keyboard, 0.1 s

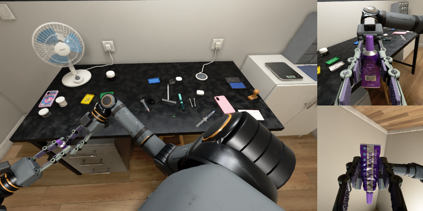R -343 518 250, -65 44 -62, 73 13 -67, 39. L -353 485 233, 67 0 74, 74 14 -66, 33. Camera 1415, 0 74 67, 100 0 0

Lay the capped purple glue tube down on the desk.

R> x4 L> z22
